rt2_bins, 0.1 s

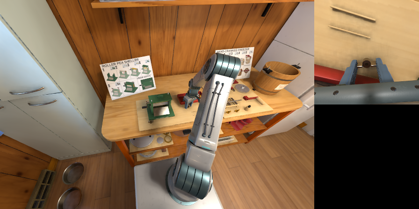R 544 -230 30, 0 0 -100, -37 93 0, 39. Base. Camera 1 135 721, 66 -13 -74, -20 -98 0

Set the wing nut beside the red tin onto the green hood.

0 129 132 141 128 128 127 255 128 128 128
